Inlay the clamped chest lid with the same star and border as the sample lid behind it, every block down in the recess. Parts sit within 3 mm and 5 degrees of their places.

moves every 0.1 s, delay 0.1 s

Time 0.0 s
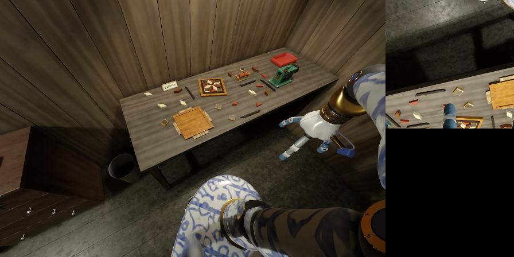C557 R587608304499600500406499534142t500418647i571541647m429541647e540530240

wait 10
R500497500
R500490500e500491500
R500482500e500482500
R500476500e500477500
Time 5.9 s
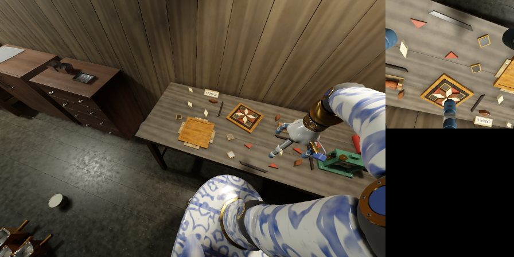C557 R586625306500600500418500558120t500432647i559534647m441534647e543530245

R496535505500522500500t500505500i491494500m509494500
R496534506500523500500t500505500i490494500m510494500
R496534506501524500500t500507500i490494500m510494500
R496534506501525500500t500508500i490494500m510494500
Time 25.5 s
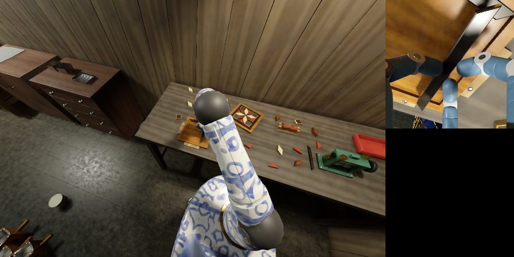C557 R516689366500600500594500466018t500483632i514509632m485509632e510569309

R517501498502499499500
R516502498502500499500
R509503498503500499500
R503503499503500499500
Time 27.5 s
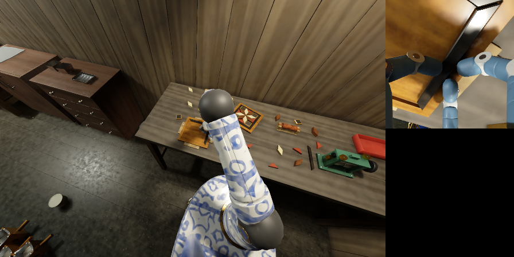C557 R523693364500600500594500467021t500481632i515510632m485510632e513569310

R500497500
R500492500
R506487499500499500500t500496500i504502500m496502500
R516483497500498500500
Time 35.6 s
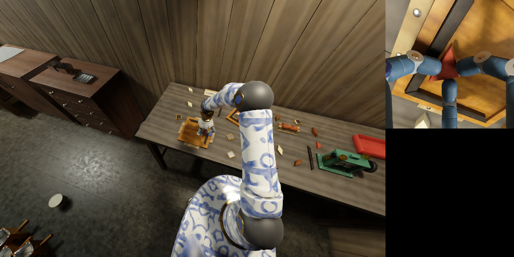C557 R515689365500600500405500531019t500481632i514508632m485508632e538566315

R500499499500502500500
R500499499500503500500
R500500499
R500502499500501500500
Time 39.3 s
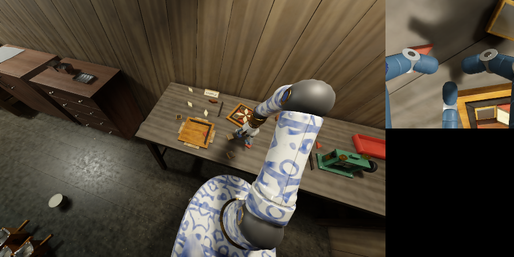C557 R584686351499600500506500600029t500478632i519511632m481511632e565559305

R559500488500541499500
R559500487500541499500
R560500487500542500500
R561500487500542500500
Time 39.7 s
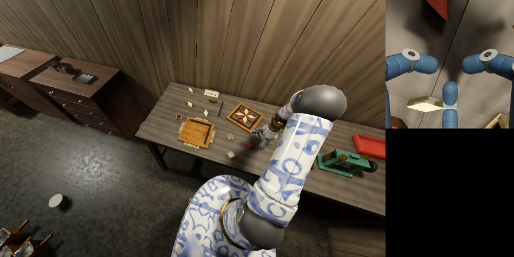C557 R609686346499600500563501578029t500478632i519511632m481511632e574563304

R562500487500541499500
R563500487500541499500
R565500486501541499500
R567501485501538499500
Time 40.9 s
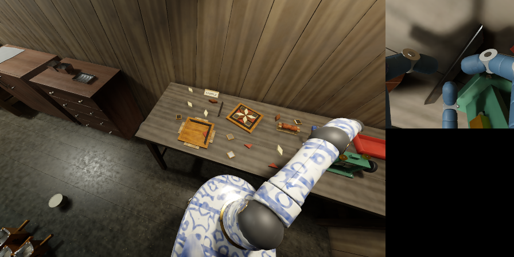C557 R673689332499600500595500469029t500478632i519511632m481511632e605598299

hold
hold
R501500495499500495500
R502501489497500490500
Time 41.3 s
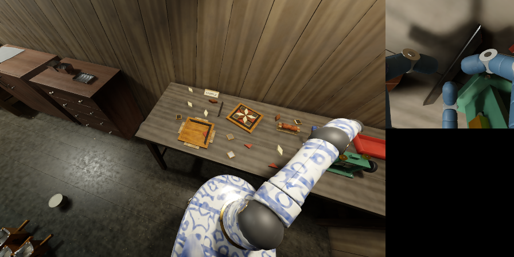C557 R674690332502600499595498469029t500478632i519511632m481511632e604596300

R502503484496500488500
R503507482496500489500
R503511485497500493500e491497508
R503512489e497504504
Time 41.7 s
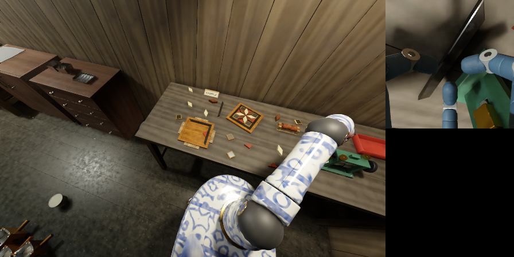C557 R675693325517598494593482469029t500478632i519511632m481511632e599590303

R501511495
R501508498
R500505500
R499503500
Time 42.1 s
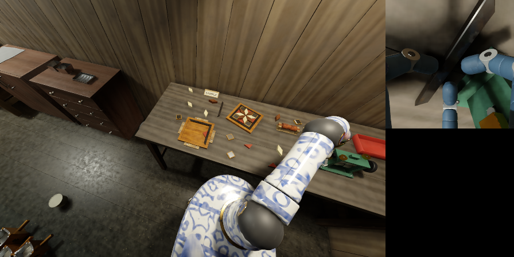C557 R676696323517598494593482469029t500478632i519511632m481511632e600593304

R497501501
R495500502
R493500502501500503500
R491500502502500506500
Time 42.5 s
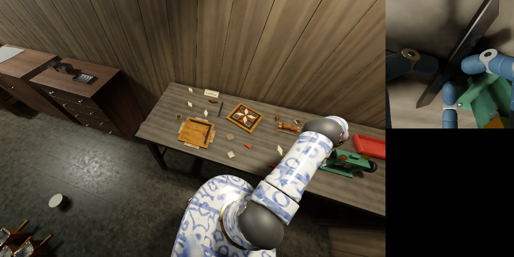C557 R674697324516599494594483469029t500478632i519511632m481511632e599592304

R492499502503500508500
R492499503504500510500
R494499502503500509500
R496500501502500507500
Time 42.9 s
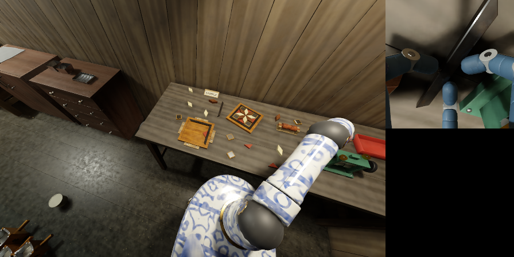C557 R670697325503600499595496469029t500478632i519511632m481511632e603593300

hold
R499500500
hold
R500499500
hold
R502500502
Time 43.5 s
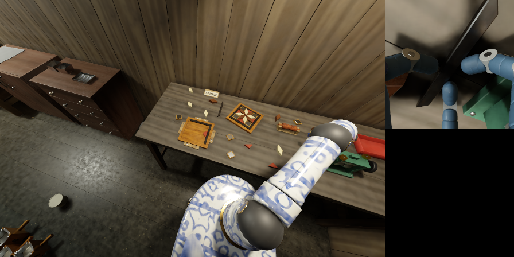C557 R670697325500600500595500468029t500478632i519511632m481511632e604593300

R503500504
R503500503
R502500502
hold
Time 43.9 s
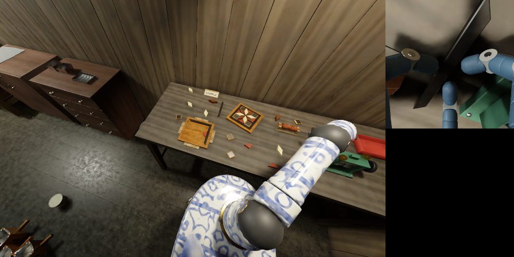C557 R671697327500600500595500468029t500478632i519511632m481511632e604595300

hold
Rt500504500i498499500m502498500
Rt500506500i496497500m504497500
hold
Rt500504500i496497500m504498500
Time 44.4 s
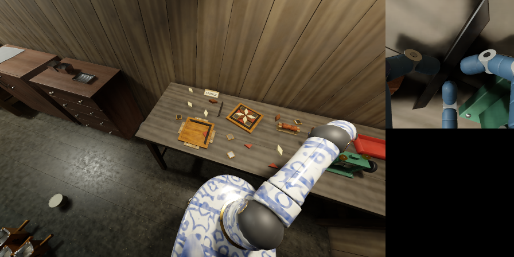C557 R671697327500600500595500468022t500482632i517510633m483510632e604595299

Rt500499500i496498500m500500501
Ri495497500m499500500
R500500500t500500499i499499499m501499499
Rt500502499i498498498m503498498
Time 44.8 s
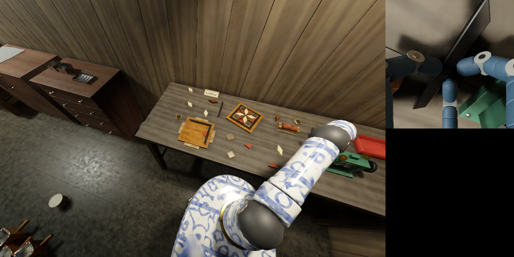C557 R671697327500600500595500468019t500481633i513508633m484509633e604595299

Ri499499498
Rt500503499
R500499500
R500497500
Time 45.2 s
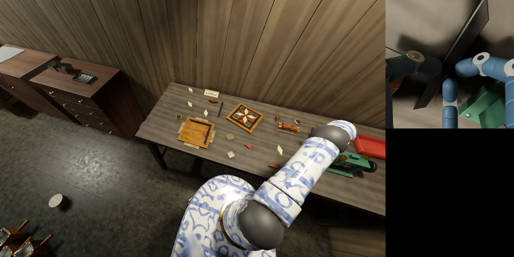C557 R671697327500600500595500468017t500482632i513508632m486509632e604595300

R500494500i500498499m501498499
R500489500
R500486500
R500490500
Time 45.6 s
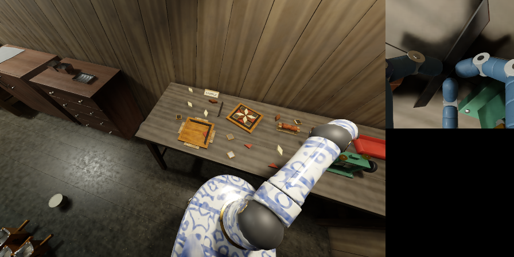C557 R671693327500600500595500468017t500482633i513508632m487509632e604593299

R500496499500500501500
hold
R500500500
R499498500
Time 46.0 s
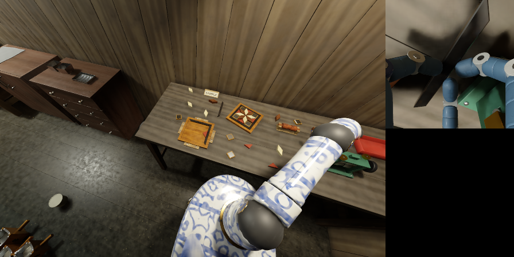C557 R671692327500600500595500468017t500482633i513508632m487509632e604592299

R494487501500499500500
R485476502500498500500
R466477506500494500500
R447485509500491500500
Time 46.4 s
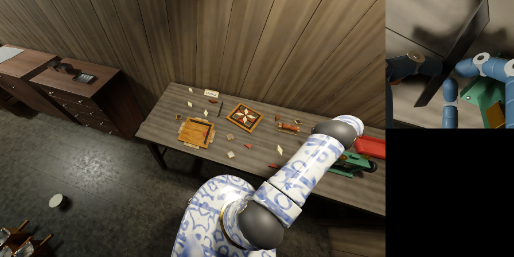C557 R666685327500600500596500471017t500482633i513508632m487509632e598582300

R436493511500488500500
R432498511500486500500
R431500511499484501500
R431500511499483501500
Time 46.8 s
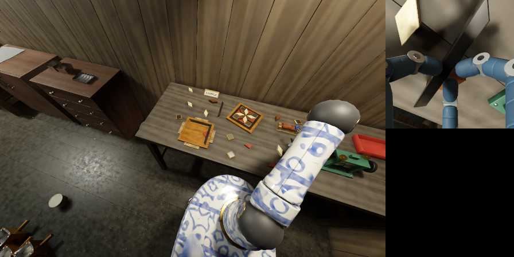C557 R639683332501600501599499489017t500482633i513508632m487509632e582566303

R432500511500482501500
R432500510500481501500
R432500511499480501500
R432500511499480501500i501498500m500497499
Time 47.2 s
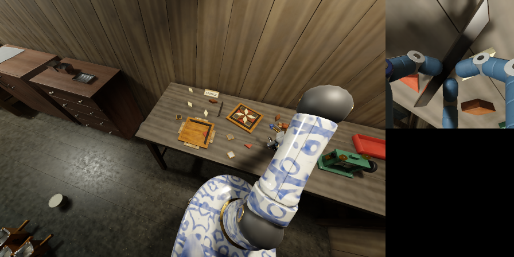C557 R610683336500600501599499516017t500482633i513508632m487509632e567557302

R432500511500480501500
R432500511500479501500
R432500511500479501500i499499499m502499499
R432500511499479500500
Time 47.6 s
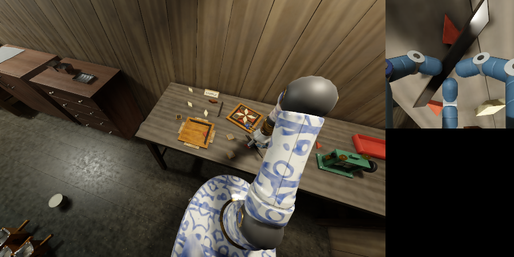C557 R582683340500600500589500545017t500482633i513508632m486508632e554553302

R432499511500479500500
R432500510500479501500
R432500510500480501500
R432500511500481501500
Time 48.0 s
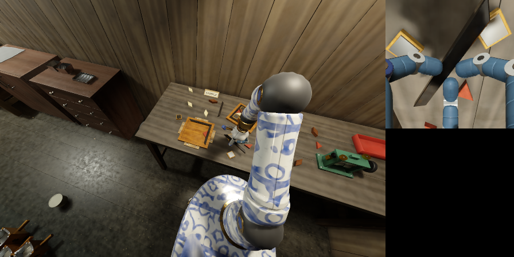C557 R553683344500600500571500570016t500482633i513509632m487509632e539552302

R432499511500482500500
R432499510500483500500
R432500511500484501500
R433500511500485501500
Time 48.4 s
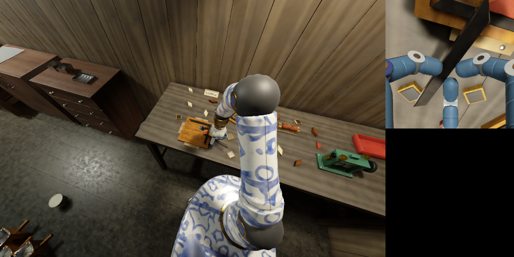C557 R524683349501600500550500586016t500482633i513509632m487509632e525554302

R438503510500488501500
R445507508500491500500
R462514505500494500500
R480517503501497501500
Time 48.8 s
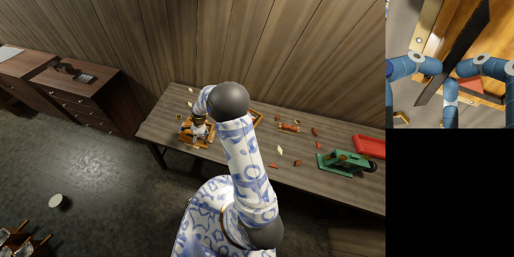C557 R499685353501600499535500594016t500482633i513509632m488509632e513561304

R493512501
hold
hold
R501500500
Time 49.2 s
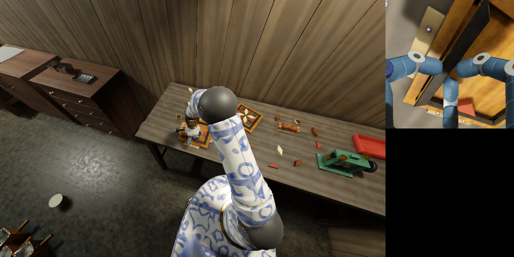C557 R496689353500600500534500594016t500482633i513509632m488509632e512563305

hold
R500501501500499500500
R500502502
R501505502
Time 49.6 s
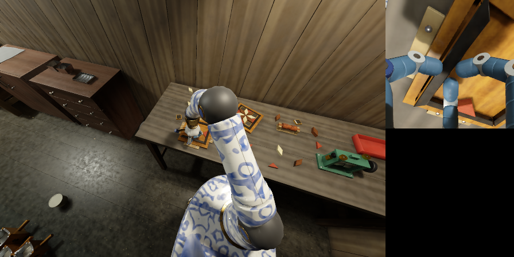C557 R496690353500600500533500594016t500482633i513509632m488509632e512563306

R501507500500500501500
R503505498
R504503497
R503502498m500498500
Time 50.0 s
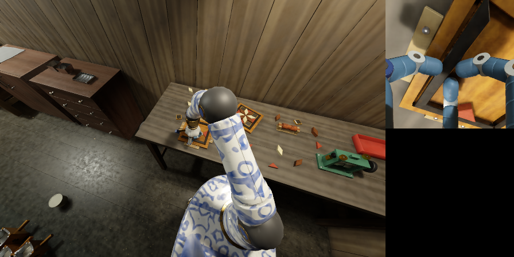C557 R497692353499600500533500594016t500482633i513509632m488509632e513564307

R501503499500500499500
R500503499
R499502499
hold
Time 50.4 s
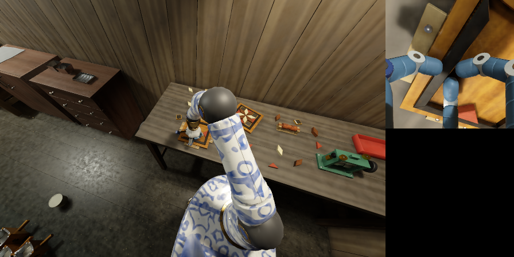C557 R497693353500600500533500594016t500482633i513509632m488509632e512565307

hold
Rt500502499
Rt500501499i501499500m499499500
Rt500499500i503500501m497500501
Ri504501501m496501501
Rt500498500m496501501
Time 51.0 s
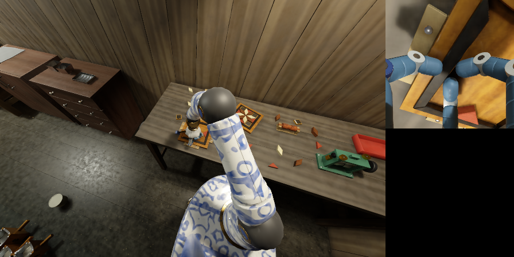C557 R497693353500600500533500594019t500482633i515509632m486509632e512565307

Rt500499500
R500499500
R500495500
R502490499t500498500i502501500m498501500
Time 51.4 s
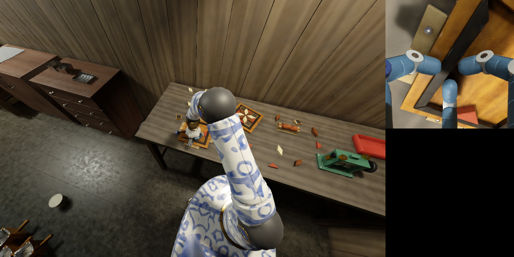C557 R497693353500600500533500594022t500481633i516510633m483510633e512564306

R509484496t500495500i504502500m496502500
R520481493i504502500
R539487487
R555495481
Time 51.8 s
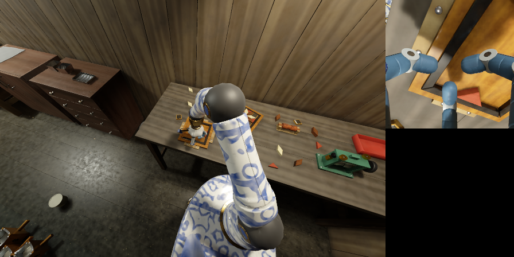C557 R506686350500600501533500594031t500476633i520512633m480511633e518558303

R563498478499499500500
R565499477
R565500477
R565500478500499499500
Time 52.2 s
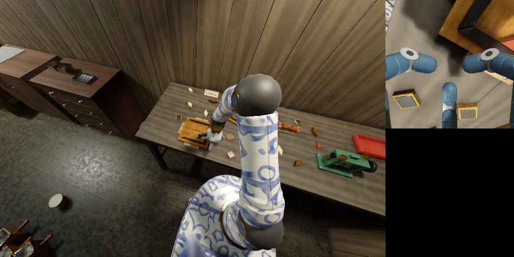C557 R532686340499600500532500595031t500476633i521512633m480512633e535551301

R565500478
R565500477499499499500
R566499477
R566499478
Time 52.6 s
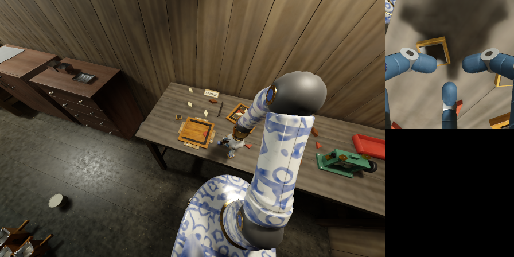C557 R560686331499600500531500595031t500476633i521512633m480512633e553549298

R565500477500499500500
R564500477
R565499477499499499500
R564499477
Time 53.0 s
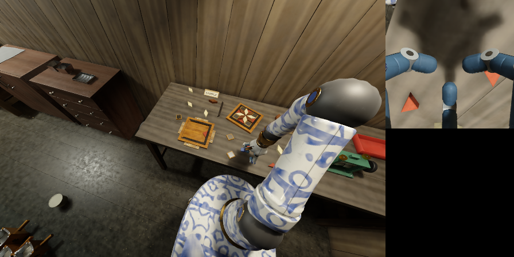C557 R587686321499600500529500596031t500476633i521512633m480512633e571549291

R560500478
R555502480
R541506485
R526509491
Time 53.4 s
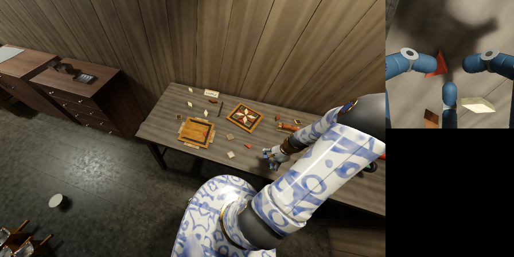C557 R610687314499600500529500596032t500476633i521512633m480512633e584552285

R513507496
hold
hold
hold
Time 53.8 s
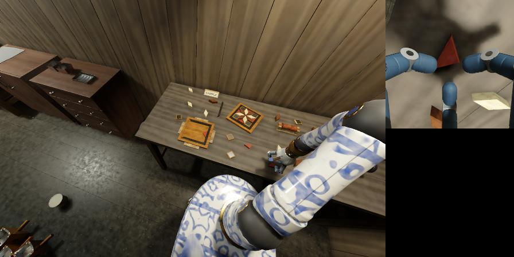C557 R613689312500600500529500596032t500476633i521512633m480512633e586554285

R499505500500498500500
R499511500500496500500
R500514500500496500500
R500514500
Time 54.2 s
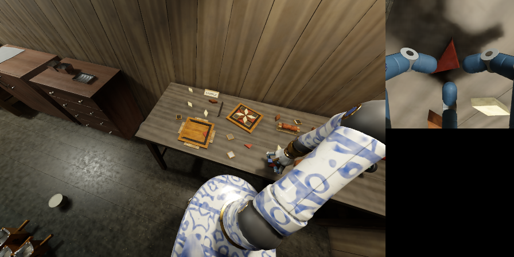C557 R613692312500600500525500597032t500476633i521512633m480512633e588556286

R500511500500499500500
R500506500
hold
hold
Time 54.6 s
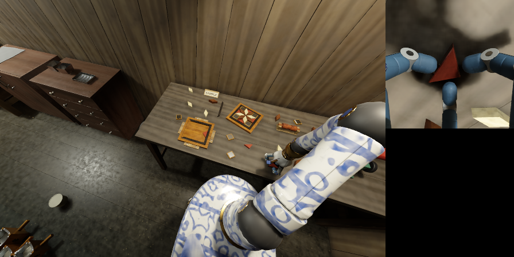C557 R613696312499600500524500597032t500476633i521512633m480512633e590559288

R500500500t500504500i497499500m503499500
Rt500506500i496498500m505497500
Rt500506500i496497500
Rt500504500i496497500m505497500
Rt500503500i496497500m505497500
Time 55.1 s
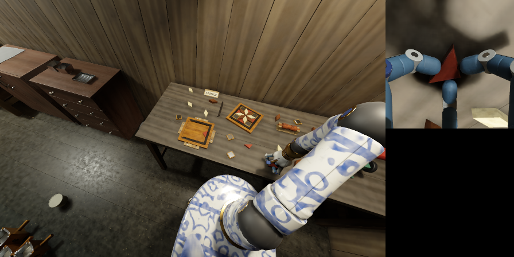C557 R613696312500600500524500597022t500482633i517510633m484509633e590559288

Rt500499500i499500500m501499500
Rt500500499i497499498m503498498
Rm503498497
Rt500503498i497498498m504498497
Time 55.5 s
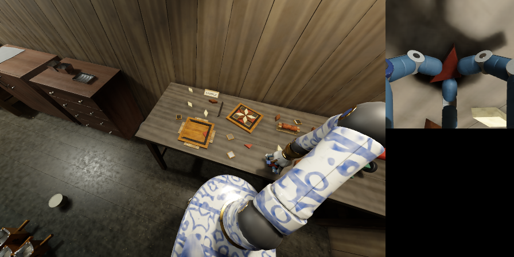C557 R613696312500600500524500597019t500482632i515509633m485508633e590559288

R500497500t500503499m503498498
R500494500
R500489500
R500486499
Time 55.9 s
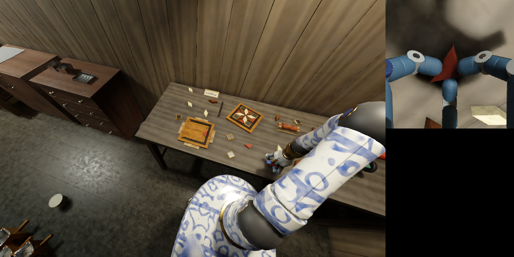C557 R613694312500600500524500597019t500482633i515509633m486508633e589557287

R500490500
hold
hold
hold
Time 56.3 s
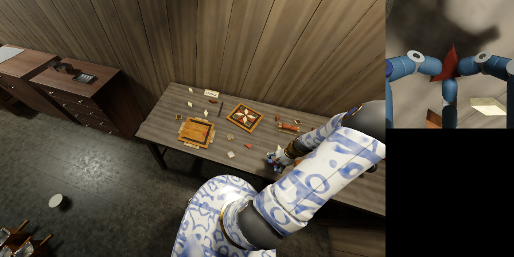C557 R613691312500600500524500597019t500482633i515509633m486508633e588555286

R488493504
R474488510
R457489517
R445494521
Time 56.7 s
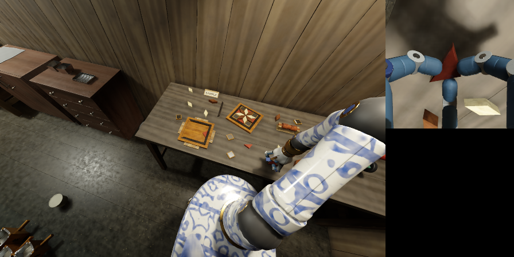C557 R606688315500600500524500597019t500482633i515509633m486508633e580552288

R438496524
R436497525501501500500i498497499
R435497525
R436496525
